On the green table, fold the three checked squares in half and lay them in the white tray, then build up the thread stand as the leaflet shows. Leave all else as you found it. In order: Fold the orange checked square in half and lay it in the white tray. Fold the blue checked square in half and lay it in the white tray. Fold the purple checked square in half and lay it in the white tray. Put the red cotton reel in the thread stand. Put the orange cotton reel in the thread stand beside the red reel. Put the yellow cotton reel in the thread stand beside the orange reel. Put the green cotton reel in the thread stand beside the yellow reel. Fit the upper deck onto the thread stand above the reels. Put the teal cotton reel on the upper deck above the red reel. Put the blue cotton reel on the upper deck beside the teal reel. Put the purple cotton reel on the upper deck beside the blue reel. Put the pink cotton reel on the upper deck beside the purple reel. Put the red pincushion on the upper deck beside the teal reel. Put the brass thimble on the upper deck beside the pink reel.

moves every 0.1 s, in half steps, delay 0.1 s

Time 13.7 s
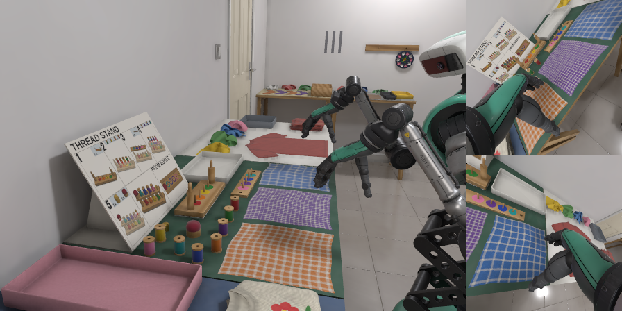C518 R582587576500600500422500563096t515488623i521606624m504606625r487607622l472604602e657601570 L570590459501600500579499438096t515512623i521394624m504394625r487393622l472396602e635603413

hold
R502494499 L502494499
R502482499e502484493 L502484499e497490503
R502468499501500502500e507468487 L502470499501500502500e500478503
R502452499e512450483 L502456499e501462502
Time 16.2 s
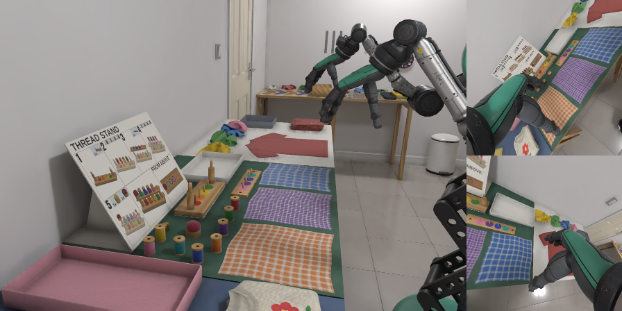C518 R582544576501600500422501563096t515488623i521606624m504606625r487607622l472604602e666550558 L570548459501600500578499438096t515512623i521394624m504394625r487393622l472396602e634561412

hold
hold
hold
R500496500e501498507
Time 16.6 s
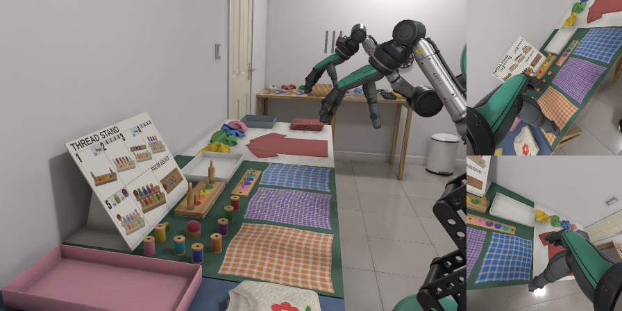C518 R582545576501600500422500563096t515488623i521606624m504606625r487607622l472604602e666550558 L570548459501600500578499438096t515512623i521394624m504394625r487393622l472396602e634561413

Re502498519
hold
R500500500
hold
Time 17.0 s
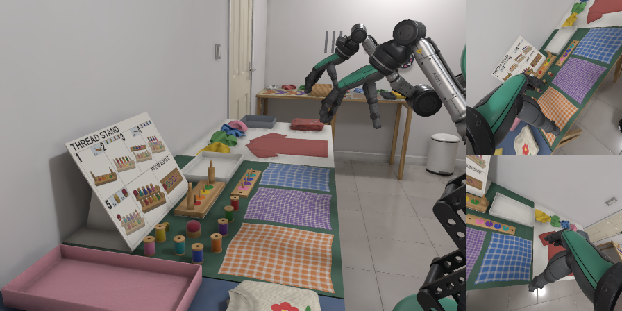C518 R582544576500600500422500563096t515488623i521606624m504606625r487607622l472604602e666550561 L570548459501600500578499438096t515512623i521394624m504394625r487393622l472396602e634561413

hold
B501501501
B505506507
B512515518
B520525529
B527535539
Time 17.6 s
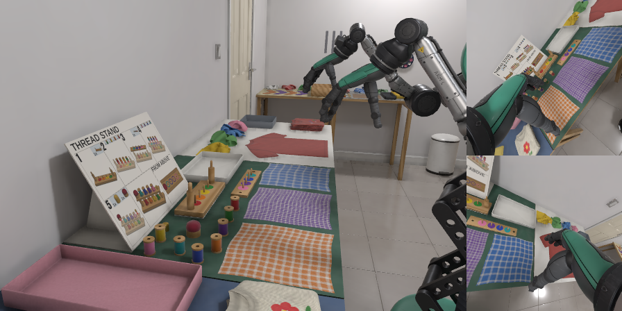C518 R578544573500600500421500561096t515488623i521606624m504606625r487607622l472604602e662550559 L569547456500600500580500440096t515512623i521394624m504394625r487393622l472396602e632561411

B533543548
B537549555
B539552559
B539554561
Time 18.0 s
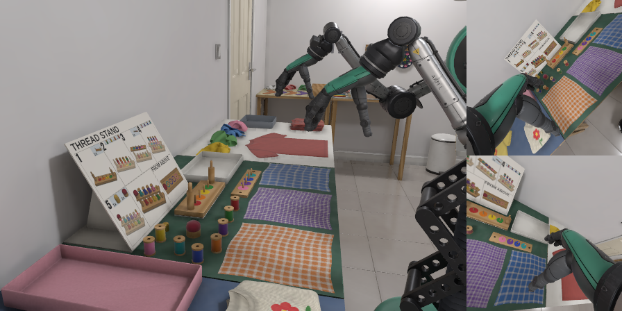C518 R549544552500600500414500551096t515488623i521606624m504606625r487607622l472604602e635550549 L555548434501600500587499450096t515512623i521394624m504394625r487393622l472396602e624561398

B539553561
B538550558
B535545552
B530539544
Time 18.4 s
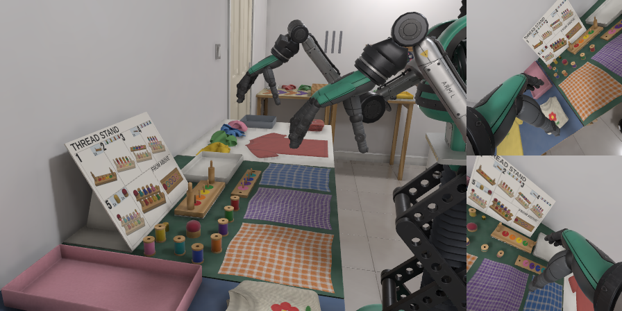C518 R517544518501600500407500536096t515488623i521606624m504606625r487607622l472604602e602550531 L542548404501600500594499465096t515512623i521394624m504394625r487393622l472396602e617561380

B523530534
B516520524
B508510512
hold
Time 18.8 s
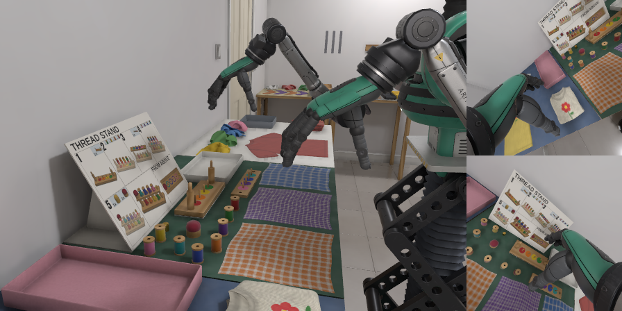C518 R500545495501600501403501526096t515488623i521606624m504606625r487607622l472604602e584550517 L536548384501600501597499475096t515512623i521394624m504394625r487393622l472396602e614561368

hold
hold
hold
hold
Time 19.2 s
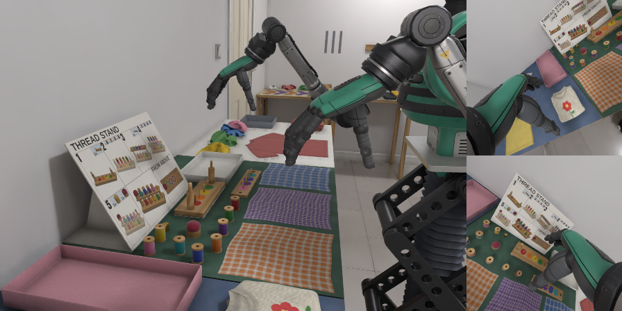C518 R500544495500600500403500525096t515488623i521606624m504606625r487607622l472604602e583550516 L537547384501600500597499476096t515512623i521394624m504394625r487393622l472396602e614561367

R509508492t500502501i500499500m500499500r500499500l500499500e503508510 L496508508t500498500i500501500m500501500r500501500l500501500e512492493
R522516490500498500500t500508502i500496501m500498500r500497500l500498501e508516522 L495514522500502500500t500492502i500504501m500502500r500504500l500502501e521486488
R537530483498496501500t500501500i500497501m500499500r500497500l500498501e514526533 L491524536500504500500t500496501m500504500l500502501e519492492
R545540476497496500500t500510503i500491502m500495501r500494500l500496502e518532542 L487534544501504502500t500496501i500505501m500502500r500502500l500500501e511502501
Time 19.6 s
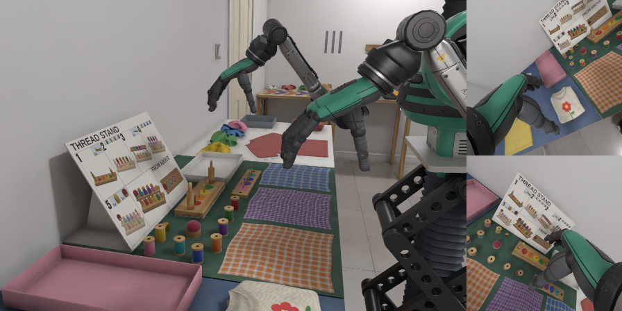C518 R501546493500600500403500525096t515491624i521604625m504605625r488605622l472603603e583552518 L536549385501600500597499475096t515509624i521396625m504395625r487395622l472397603e616560366

R554554469499494498500t500501500i500496500m500498500r500498500l500501500e523536551 L482548554503506500500t500499500m500505500r500504500l500502501
R559564465499492498500t500504500i500496500m500496500r500495500l500498502e524534558 L480558560503506500500t500493501i500504501m500501500r500506500l500505503
R562570462497492500500t500502499i500499499m500496499r500495500l500496502e525528562 L480564560503506500500t500499500i500501500m500502500r500502500l500501501
R561574464496494498500i500496500m500493500l501492504e523520564 L483566558503506500500t500496500i500504500m500505500r500505500l500502501
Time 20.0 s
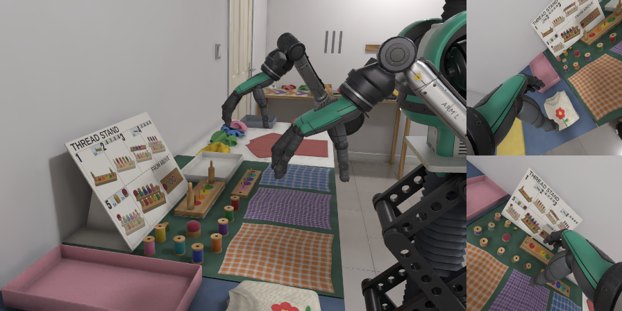C518 R511556488500600500402500521089t515496625i521597626m504602626r488601622l472602603e588558527 L533558395501600501596499472089t515504625i521401626m504399625r488400622l472401605e618560367

R556576467496494498500t500504500i500496500m500495500r500495500l500496502e519510564 L483568555501506502500r500505500l500504502
R553578470499492498500t500505500i500495500m500495500r500495500l500496501e517504559 L484572549501506502500i500505499m500507500
R548580474499492498500t500505500i500496500m500495500r500495500l500497501e523514541 L483574545503506500500t500497500m500505500r500505500l500504502
R543580473496492498500t500505500i500496500m500493500r500495500l500497501e533524522 L484574541503506500500t500494500i500504500m500507500r500505500l500504502
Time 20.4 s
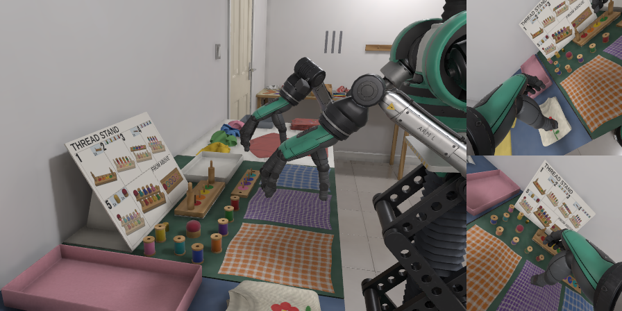C518 R523571481499600499401500517078t515501624i521592626m504595625r488594622l472593608e592561540 L529572407502600502595499467080t515501625i521406626m504404625r488406622l472405607e620562369

R539582476496494498500t500505500i500495500r500495500l500496501e539532512 L485576535501506502500t500491499i500506500r500505500l500504502
R536582478497494500500t500505500m500495500r500495500l500496501 L488580530501506502500t500497499i500506500m500505500r500505500l500505501
R532584479t500502500i500499500m500499500r500496500 L489582527t500497500i500505500m500505500r500505500l500504501
R529584482t500512500i500495500m500496500 L489584524501502502500t500493500i500504500m500503500r500503500l500502500
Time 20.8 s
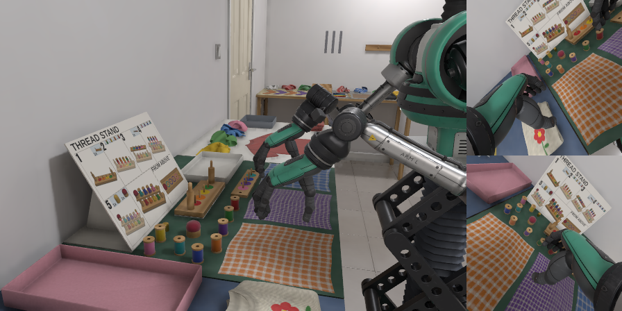C518 R531588476500600497401500512066t515507624i521587625m504588625r488587622l473588609e599567543 L527588414502600503593499463066t515493624i521413625m504411625r488412622l472411609e621565371

R525588483500498500500t500502500i500498500m500498500 L489588522t500484499i500508500m500504499
R521590485t500507500i500496500m500497500 L492590519t500498500i500502500m500501500
R518584488t500496500i500501500m500499500e526514500 L494582515t500505500i500498500
R514572491e518510500 L496570511
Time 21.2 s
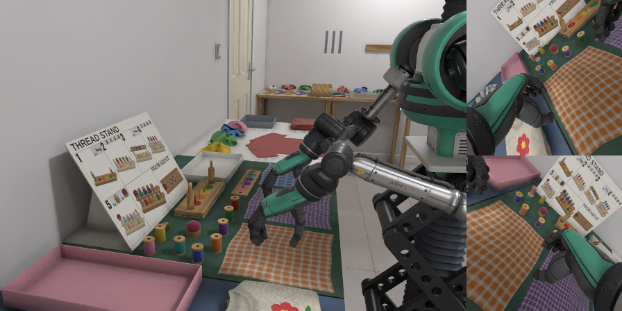C518 R536605472500600497401500510057t515513624i521584625m504585625r488585622l472587609e606572543 L525605419502600503593499462050t515483624i521420625m504416625r488415622l472413609e623568375

R509554495 L497554505
R506538498 L497540503
R503518497 L498520501
R502506499
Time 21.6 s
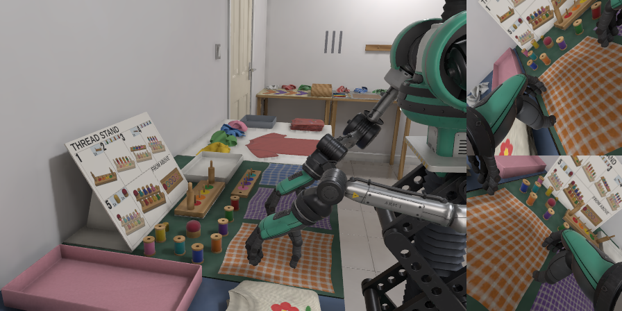C518 R538617471500600497401500510060t515510625i521584625m504585625r488585622l472587609e609573542 L524617420502600503593500462060t515491624i521416625m504415625r488415622l472413609e623570378

hold
hold
hold
R500502500 L500504500
R499508498 L500510500
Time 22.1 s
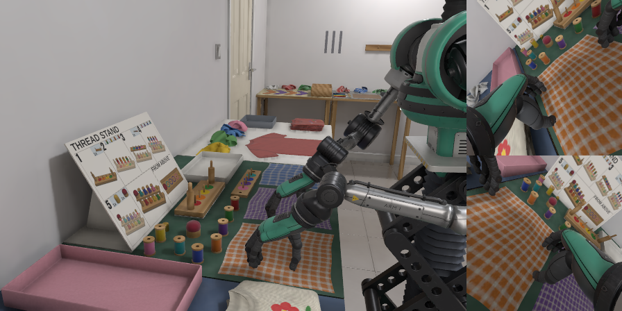C518 R538618471500600497401500510060t515510625i521584625m504585625r488585622l472587609e609574542 L524618420501600503593500462061t515491624i521416625m504415625r488415622l472413609e624570378

R499512498498500501500 L501514502
R497512497 L501514502
R499510498 L501514502
R499508498 L500510500
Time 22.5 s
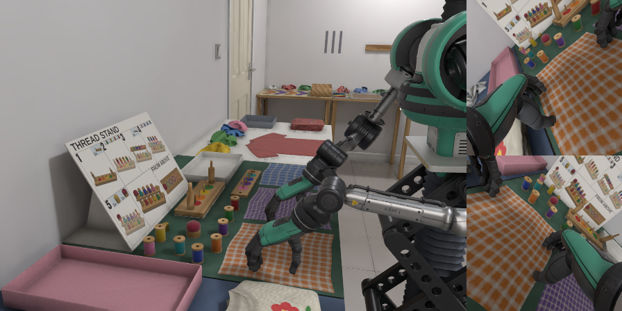C518 R537620471499600496401500510060t515510625i521584625m504585625r488585622l472587609e610574542 L524621421502600503593500462061t515491624i521416625m504415625r488415622l472413609e624570379

R500506500 L500508500
R500506500 L500506500
R500506500 L501508502
R500506500 L501506502
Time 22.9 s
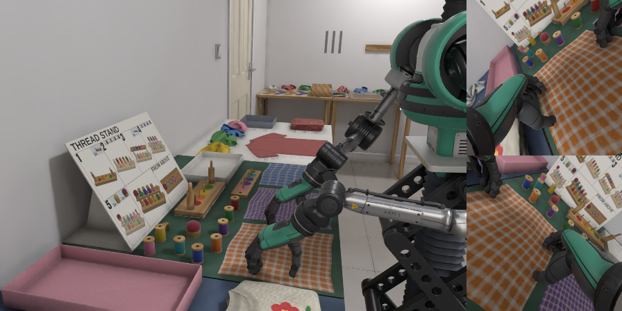C518 R537622471499600496401500510060t515510625i521584625m504585625r488585622l472587609e610574542 L524623421502600503593500462061t515491624i521416625m504415625r488415622l472413609e624571379

R500506500 L500506500
R500508500 L500506500
L500508500
L500508500
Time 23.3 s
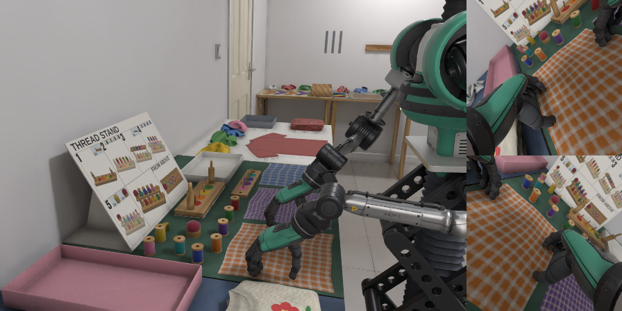C518 R537622470499600496401499510060t515509625i521584625m504584625r488585622l472587609e610574542 L524624421501600503593500462061t515491624i521416625m504415625r488415622l472413609e624571380

Rm500501501 L500510500
hold
Rt500499500m500501501 Lt500499500
L502508499
hold
Rm500502501 Lm500499501
Lt499498501
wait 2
Rt500501500m500500501r500496500l500495500 L500508500t500496500i500502500m500501500r500505500l500505500
Rt501511499i500494500m500497500r500494500l500494500 L500506500t501484499i500508500m500504500r500507500l500506500
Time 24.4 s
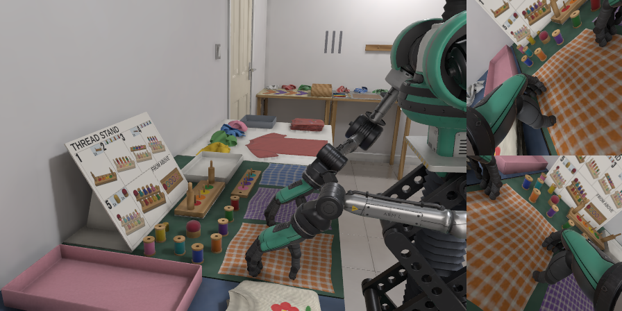C518 R537622470498600496401499510060t515510624i521584625m504584625r488585622l472587609e610574541 L524624421501600503593500462060t515491625i521416625m504416625r488415622l472413609e624571380

Rt501522497i500489499m500494499 Lt502472496i500514499m500508499
Rt502528495i500485498m500492499r500496500l500497500 Lt502467493i500516498m500510498l500503500
Rt502527494i500485498m501488499r500494500l500495500 Lt502470492i500516497m500513498r500506500l500506500
R503506500t501511498i500491499m500488500r500492500l500492500 L502506499t500489497i500509499m500512499r500510500l500510500
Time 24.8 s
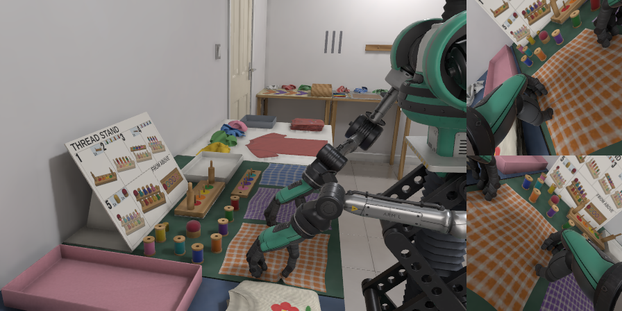C518 R537623470498600496401499510035t516529622i521574625m504583624r488579622l472581609e610574541 L524624421501600503593500462029t516468622i521429624m504421624r488421622l472419609e624571380

Rt499499501i500497500m500489500r500491500l500491500 Lt499503502i500503500m500509500r500511500l500510500
Rt499492503m500491500r500492500l500492500 L503506497t499510504i500499501r500509500l500509500
Rt499492503i500501501r500494500l500494500 Lt499510504m500505501r500506500l500506500
Rt499493502i500502501m500494500 Lt499508503i500498502m500504501r500504500
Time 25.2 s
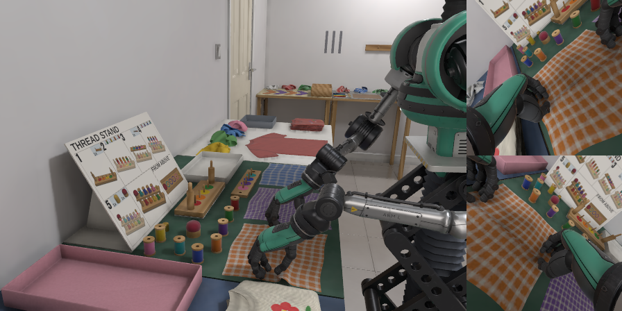C518 R537623470498600496401499510018t516537621i521566624m504575625r488569622l472571609e610574541 L524624421501600503593501462013t516461621i521437623m504429624r488433622l472431609e624571380

R504508499t499494502r500498500l500498500 L503508497t500506502i500498501l501502500
Rr500498500l500498500 Lt500504501r500502500l501502500
Rt500496501i500502500m500496500r499500500l500499500 Lt500505501i500499500m500502500r499500500l500501500
Rt500494500i500504500m500499500r500505500l500505500 Lt500509501i500495500m500498500r500494500l500495500
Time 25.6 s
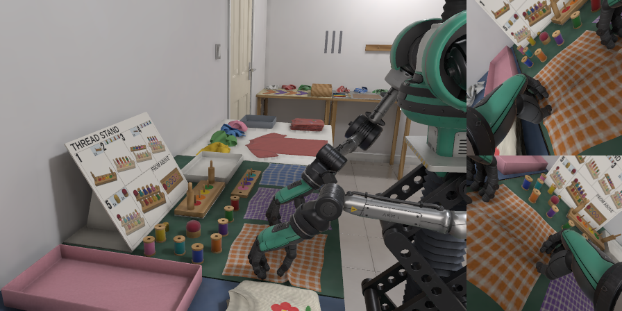C518 R537622470498600496401498510026t515529624i521567625m504573625r488565622l472567609e610574541 L524624421500600503593501462020t516467623i521435625m504431625r488437622l473435609e624571380

Rt500490501i500507501m500502501r500510500l500510500 Lt499513502i500491501m500494501r500489500l500488500
Rt500489501i500507501m500503501r500511500l500511500 L505508496t499515502i500490501m500493501r500489500l500488500
Rt500490501r500507500 Lt499516502i500492501m500493501r500492500l500491500
R503508500t500491501m500503501 L503508497t500517501i500493500m500493500
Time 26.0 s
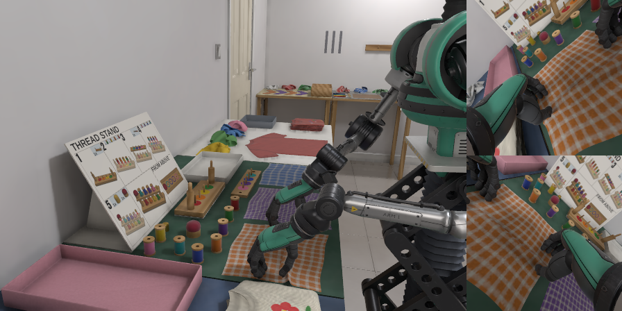C518 R537622470498600496401499510037t515523624i521575626m504575625r487575622l472577609e610574541 L524624421501600503593501462030t515472623i521427626m504427625r487426622l472424609e624571380

Rt500491501 Lt500517501m500495501r500498500
R503506500 Lt500517501m500496501
Rt499491500m500503501 Lt500517501i500499500m500497501
Rm501504501 Lt500517501i500502500m500496501
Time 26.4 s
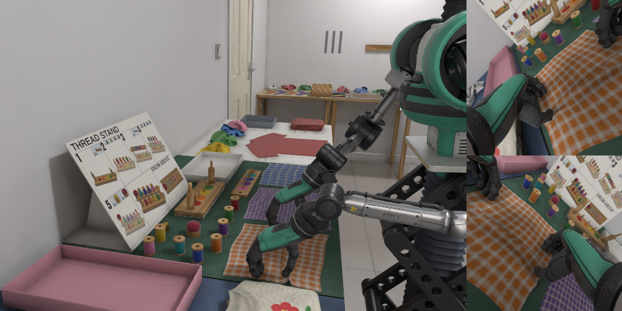C518 R537622470499600496401499510042t515518625i521576626m504575625r487577622l472579609e610574541 L524624421501600503593500462040t515478623i521422625m504424625r487423622l472421609e624571380

Rt500503499i500498499m501500500r500494500l500495500 Lt500505501i500505500m500501501r500502500l500503500
Rt501515498i500493499m500497500r500493500l500493500 Lt500492500m500502500r500504500l500505500
Rt502526495i500488498m500494499 Lt501478496i500509499m500506499r500504500
Rt503533490i500484496m500491498 Lt503469491i500513497m500509498r500503500l500503500
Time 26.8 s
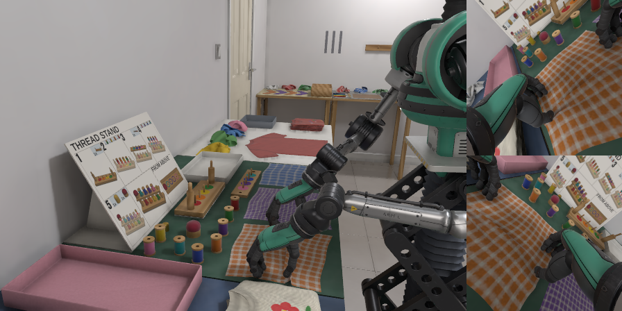C518 R537622470499600496401499510035t516523623i521572625m504575625r487571622l472573609e610574541 L524624421501600503593500462039t515479624i521426625m504424625r487426622l472425609e624571380

Rt503529489i499484495m500488497r500498500l501498500 Lt504465487i500517495m500512497r500504500l500503500
R501506502t501514496i499491498m500490499r500496500l501496500 L502506499t502482493i500511497m500511498r500506500l500505500
R501506502t499498502i500498500m500495500r500494500l500494500 Lt497525508i500491503m500500502r500501500l500500499
R502500499500500500500t499494504i500497501m500497501r500494500l500494500 L500498500500500500500t497529510r500498500l500498500
